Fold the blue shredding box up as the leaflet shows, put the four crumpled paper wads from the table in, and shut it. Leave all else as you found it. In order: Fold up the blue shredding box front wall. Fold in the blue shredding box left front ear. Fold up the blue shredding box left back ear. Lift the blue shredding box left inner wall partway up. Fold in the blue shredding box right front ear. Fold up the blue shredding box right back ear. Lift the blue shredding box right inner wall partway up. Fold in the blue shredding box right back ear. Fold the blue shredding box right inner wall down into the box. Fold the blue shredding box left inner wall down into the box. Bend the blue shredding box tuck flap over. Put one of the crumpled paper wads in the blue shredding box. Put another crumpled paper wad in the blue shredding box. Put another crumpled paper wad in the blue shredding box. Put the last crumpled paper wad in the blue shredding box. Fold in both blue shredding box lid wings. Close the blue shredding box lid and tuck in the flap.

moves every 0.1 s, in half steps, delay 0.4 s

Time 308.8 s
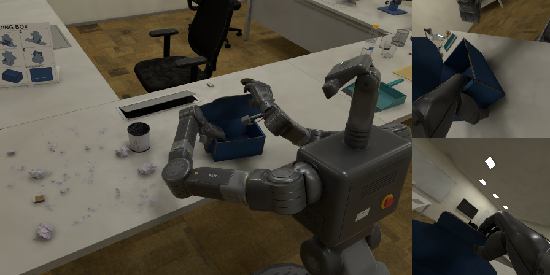C538 R548676539478558579484418555022t515527624i521564625m504565625r488563622l473565609e617715522 L520738533497599513405501469029t515475624i521431625m504431626r487431621l472429609e490695446

Rt500505500i500494500m500495500r500495500l500495500
Rt500505500i500494500m500495500r500495500l500495500
R500500507503500501500t500505500m500495500
R498500515t500505500r500499500
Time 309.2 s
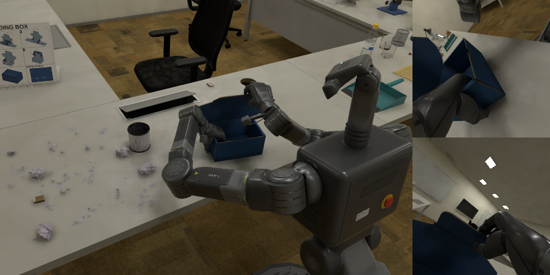C538 R548676539478557579484418555011t515532624i521558626m504558625r488557622l472560609e617715522 L520738533497599513405501469029t515475624i521431626m504431626r487431621l472429609e490695446

R496504524505500501500t500506498i500495498m500499499r500498499l500495500
R494508532508500502500t501515494i499490496m500497498r500497499
R492514537512500504500t503523490i499486494m501495497r501496498e527502514
R492518540513500506500t503525489i499486494m501494497l501499500e531502516
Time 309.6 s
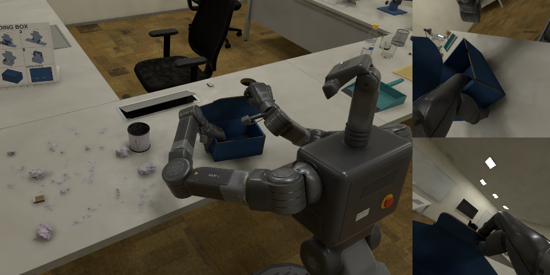C538 R548675540477557579484418555001t515536625i521552626m504553625r487552622l472554609e618714522 L520738533497599514405501469029t515475624i521431626m504431626r487431621l472429609e490695446

R491524538518500506500t503525489i498485494r501496498l502498499
R491530536520500506500m500494497r500497499 Li500487501
R493536530523500507500i497484493l500499500
R497542525526500508500
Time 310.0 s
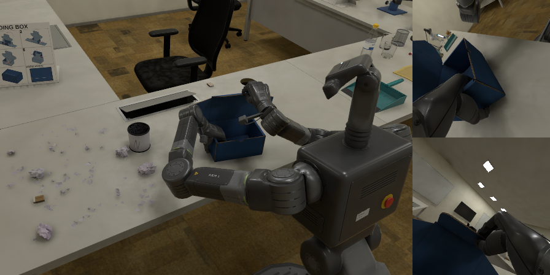C538 R546676545477552582485414550000t515538624i521551626m504552625r487551622l472550609e621715524 L520738533497599514405501469029t515475624i521431626m504431626r487431621l472429609e490695446

R500546519524500509500
R501548513523500507500 Li501487502
R500548512519500505500
R500544512514500503500 Li501488502
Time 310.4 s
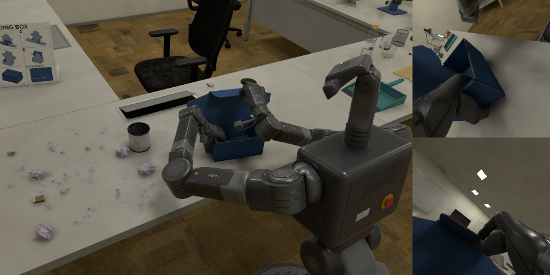C538 R544681552475538589490407536000t515538624i518550625m504551625r487551621l473549609e628717526 L520738533497599514405501469029t515475624i521431625m504431626r487431621l472429609e490695446

R501532509507500503500
R503522505t503523490m500490495r501494498l501499499
hold
hold
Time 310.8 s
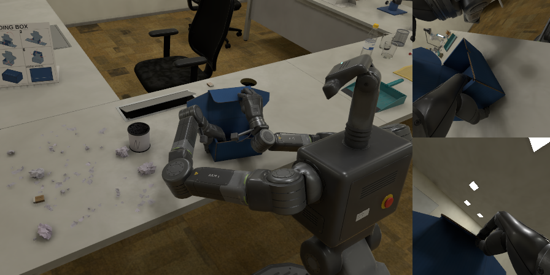C538 R543687555473519594494402518000t515539624i517553626m504554625r487552622l472549609e633720525 L520738533497599513405501469029t515475624i521431625m504431626r487431621l472429609e490695446

R502522511498500501500i502479491m502489495 Li501488502
R502526515501500502500
R505508504489500497500e501498502
R507482484471500492500t501523490i498482493l500501500e490496499
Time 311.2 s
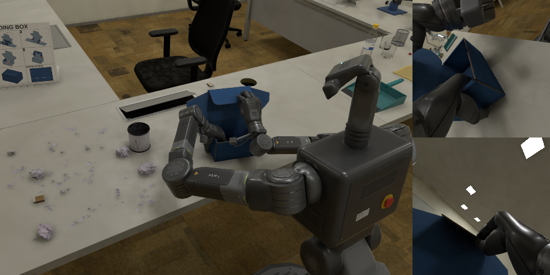C538 R543690555472513595496401512001t514539624i517554626m503555626r487553623l473548609e634720525 L520738533497599514405501469029t515475624i521431625m504431626r487431621l472429609e490695446

R508464471462500491500e481496495
R511460468462498491500
R508460471466498490500
R507462477468498489500
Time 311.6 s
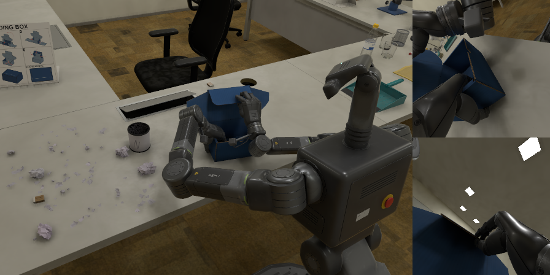C538 R543690557473511596496401511001t517539624i523554627m505555626r487553623l473548608e635720526 L520738533497599514405501469029t515475624i521431625m504431626r487431621l472429609e490695446

R505466485471500492500m500493497r501495498l500501500
R504470488477500493500
R503482493
hold
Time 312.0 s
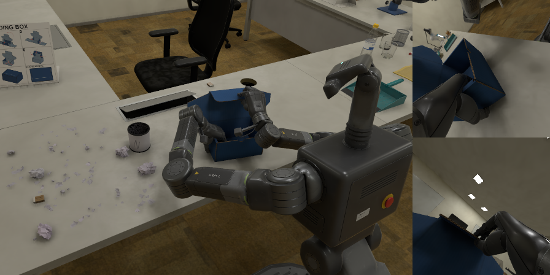C538 R545683551474535590491406534000t517538624i526551626m505552625r487551622l473549608e630719525 L520738533497599514405501469029t515475624i521431625m504431626r487431621l472429609e490695446

hold
Rt500525489i493485493m500495497r501495497l500501500
Rt500519493i494488495m500496498r501496498 Lt500502500i501485501m500497500r500497500l500497500
R502498499t500507498i498497499m500499499r500499500l500500501 Lt500508500i501478500m500492500r500492500l500492500
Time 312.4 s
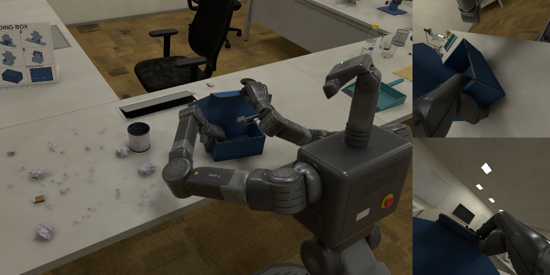C538 R546678548476550583486413548000t517537624i526550626m505551625r487550622l473550608e623716523 L520738533497599514405501469029t515475624i521431625m504431626r487431621l472429609e490695446

Rt500499500i501500500m500501500r500501500l500499500 L503516498i501477500
R502496496t501498500i501501500r500501500l500501500 L506506499i501477500
R505494490t500498500i501501501m500502500r500502500l500502499 L504488500i501481500
R511488472t500498500i501502501m500503500r500503500l500504500e490496499 L503448501499502503500i500489499
R520478455497498499500t500496499i501508500m500507500r500508500l499507500e487494498 L498404501501502502500i499506500
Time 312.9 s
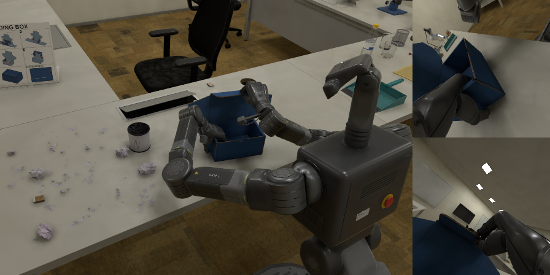C538 R546678548476550583486413548000t516537624i525551626m504552625r487551622l473550609e623716523 L520738533497599514405501469038t515480624i521427625m504426626r487426622l472423609e490695446

R536470464492492498500t499491500i499515500m500511500r501510499l499515501 L497384499501502502500i499514500
R553468487485488495500t499486500i498517500m500514500r501513500l500518501 L497386499500500500500i500514501
R560474515480486491500t499488500i497515499m500513500r501509499l500514501 L493408492499490498500i500509500
R560476529479482489500t500494500i497508499r500510500l500509500 L484432486501478497500
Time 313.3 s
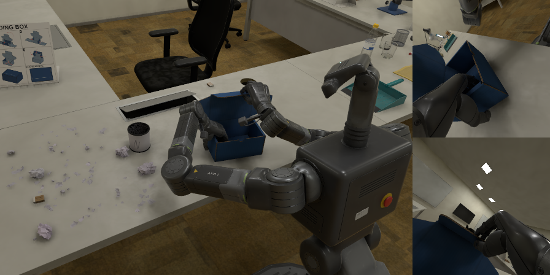C538 R547676544476550583486413548005t516534625i526553626m504554625r487554622l473553608e622716523 L520731533496599513405500470053t515483624i522407625m504423626r487423622l473421609e490693447

R557478533480482491500t500499500i497503499e537490527 L478462479501468497500e476482461
R557476533479482492500t500501500e535486528 L476480475500462496500
R560478536477484493500i499500500e538482528 L477492474500462496500
R560482541476484496500e548480529 L477492474500462496500
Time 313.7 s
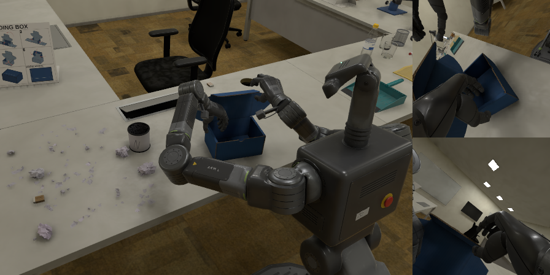C538 R557671543471560574477420556035t515520624i524571626m504570625r488567621l472572610e623715525 L518710532496599513406500466046t515483624i521422626m504423626r487423621l473421609e488684448

R560490548474488499500e559484527 L477492474500462496500
R559496555473490505500e555496518 L477492474500462496500
R558500556473492505500 L477492474500462496500
R556504557473492505500 L476492475498462497500
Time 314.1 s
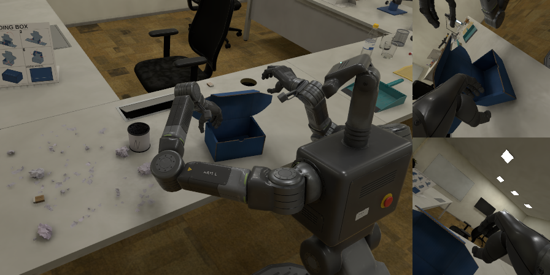C538 R569667550466573560465431564037t515521624i521573625m504572625r488572622l472575609e631712531 L513706527495599512418503442045t515483624i521423625m504423626r487423621l473421609e483681439

R555504560474492507500 L476490475499462498500
R555504560472494508500 L477490474501462497500
R556504557472494508500 L477492474500462496500
R556506553473492505500e540490508 L477492474500462496500
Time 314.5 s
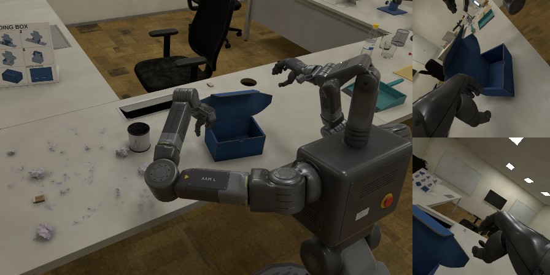C538 R581667560461582542461444573037t515521624i521573625m504572625r488573622l472575609e642710535 L508705522495599510438505422045t515483624i521423625m504423626r487423622l473421609e480681428

R553510549473492505500e563482511 L476492472500462496500
R553510545474494507500e573478512 L476492472500462496500
R553512541472494508500e558484507 L476492475498462497500
R550514535471494506500e547488504 L476492475498462497500
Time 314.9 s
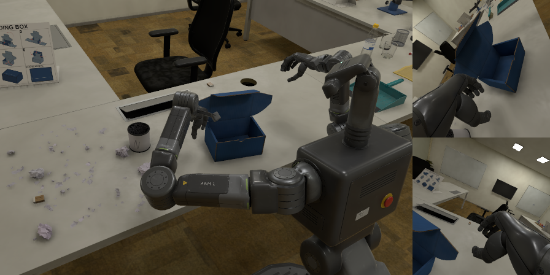C538 R591668572454586522460458581037t515521624i521573625m504572625r488573622l472575609e648710535 L502703517495600509462506408045t515483624i521423625m504423626r487423622l473421609e478679420

R548516532474492507500e548486501 L476490475501462497500
R548518529474494507500e551484499 L476492472501460497500
R550516528474494507500e548482499 L476490472500462496500
R548516529473494505500e536482502 L476490472500462496500
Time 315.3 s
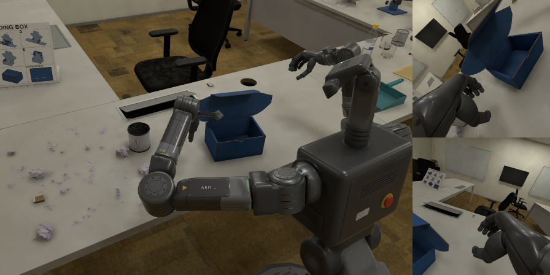C538 R602671581450586501457473586037t515521624i521573625m504572625r488573622l472575609e661707537 L497702511496600507489506401045t515483624i521423625m504423626r487423621l473421609e477677412

R546518530471492506500e532480502 L476492475498462497500
R543518528474492507500e532478502 L477492477498464497500
R528510516484496505500e523486500 L485494483499478498500
R511502503 L495496491500492500500
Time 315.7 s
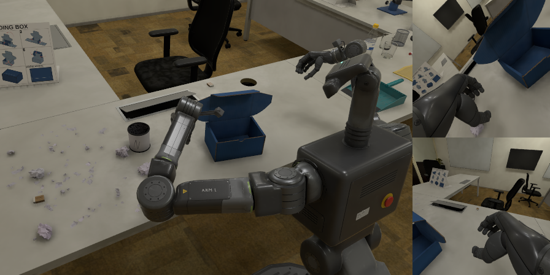C538 R612674586446582482453489588037t515521624i521573625m504572625r488573622l472575609e671703537 L492700506497600506517506402045t515483624i521423625m504423626r487423621l473421609e477676406

hold
hold
hold
hold
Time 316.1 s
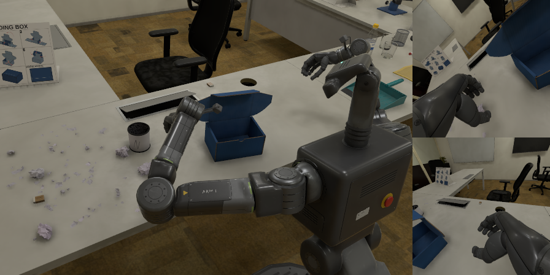C538 R619677591444576467449500586037t515521624i521573625m504572625r488573622l472575609e677699538 L488699502498600505537505407045t515483624i521423625m504423626r487423621l473421609e477674404

hold
L501500497
hold
R499498498
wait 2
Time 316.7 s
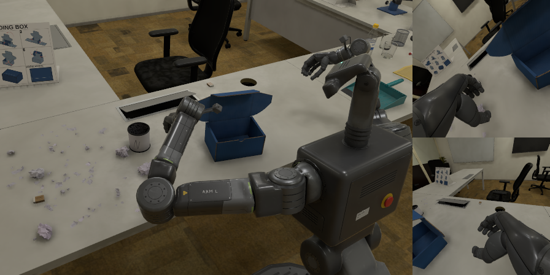C538 R619677590444576468450500586037t515521624i521573625m504572625r488573622l472575609e677699538 L488699502498600505537505407045t515483624i521423625m504423626r487423621l473421609e477674404

B500503498
B500513492
B500526483
R493494492 B501540475
B502551468
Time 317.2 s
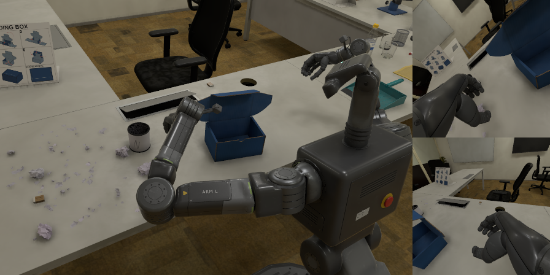C538 R619677590444576468450500586037t515521624i521573625m504572625r488573622l472575609e677700538 L487699502498600505537505407045t515483624i521423625m504423626r487423621l473421609e477675404

B502559464
B502563461
B502562461
B502558463
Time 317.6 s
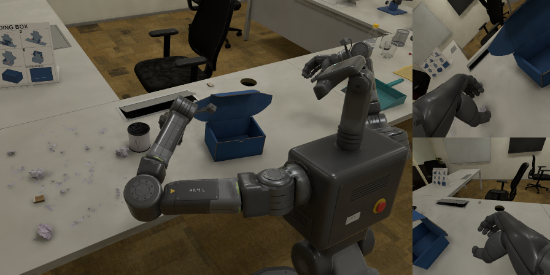C538 R617677584442576471454500589037t515521624i521573625m504572625r488573622l472575609e674699530 L482699503498600505532505406045t515483624i521423625m504423626r487423621l473421609e468675404

B502552467
B501542474
B501529482
B500515490
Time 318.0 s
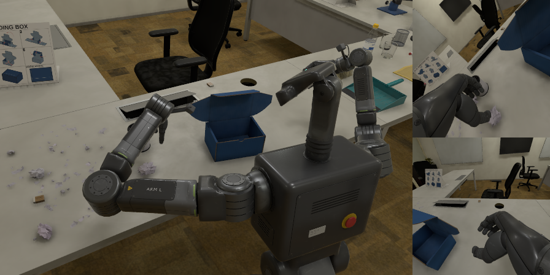C538 R611677570440577477465500594037t515521624i521573625m504572625r488573622l472575609e662700511 L467699505499600505522505402045t515483624i521423625m504423626r487423621l473421609e444675410

hold
hold
hold
hold
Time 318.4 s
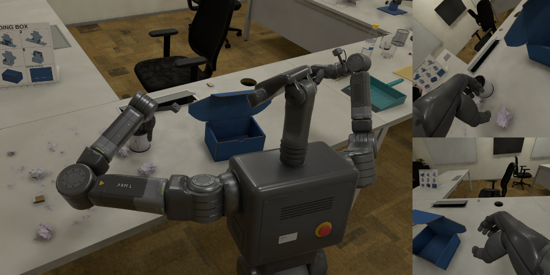C538 R607677563439577482471500596037t515521624i521573625m504572625r488573622l472575609e653700499 L458700508499600505515505401045t515483624i521423625m504423626r487423621l473421609e427675415

hold
hold
hold
hold
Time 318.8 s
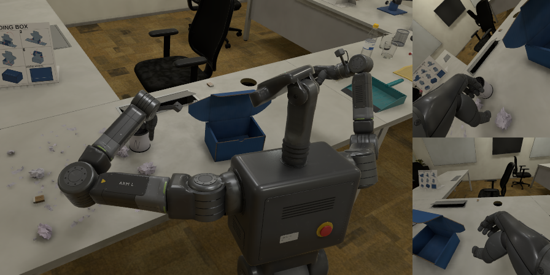C538 R609677563438576482472500596037t515521624i521573625m504572625r488573622l472575609e653700498 L460699508499600505514505401045t515483624i521423625m504423626r487423622l473421609e426675415

L495516489497486499500t500503500i500497500m500496500r500496500l500496500
L489534481496472498500t500506500i500494500m500493500r500493500l500494500
L484544477495464499500i500494500l500494500
L486550478495464499500
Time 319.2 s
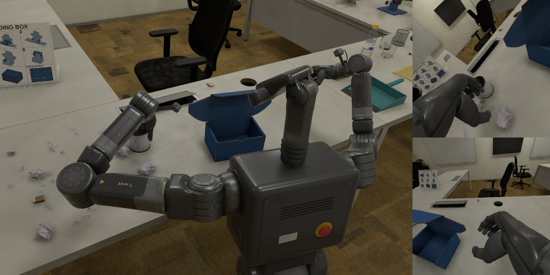C538 R608677563438576482472500596037t515521624i521573625m504572625r488573622l472575609e652700498 L459699508499600505514505401045t515483624i521423625m504423626r487423621l473421609e426675415

L490568483496472498500
L493580488497482499500
L495556491
hold
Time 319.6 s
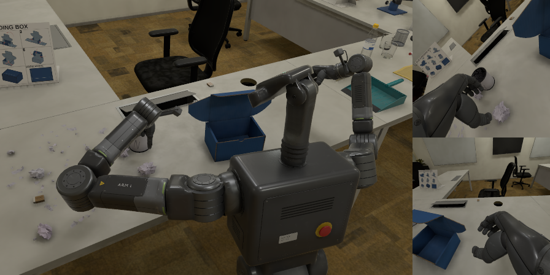C538 R608677563438576482472500596037t515521624i521573625m504572625r488573622l472575609e652700498 L457707504499600502534502406056t515488624i521417625m504417626r487416622l472415609e426676414

L501498497
L502496499500500500500
L502500499t500502500i500498500m500498500r500498500l500499500
L500520500t500508500i500493500m500493500r500493500l500493499
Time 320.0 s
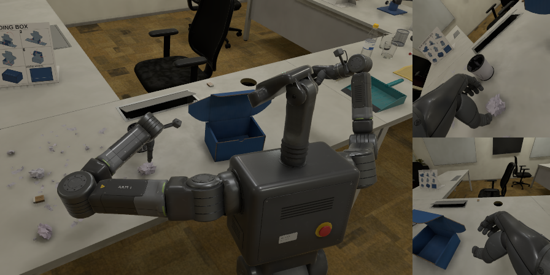C538 R608677563438576482472500596037t515521624i521573625m504572625r488573622l472575609e652700498 L455720502500600500544500410057t515489624i521417625m504417626r487416621l472414609e426680412

L501540497t500513500i500488500m500488500r500488500l500489497
L501548497t500513500i500488500m500488500r500488500l500490496
L499544498i500492500
L499540498
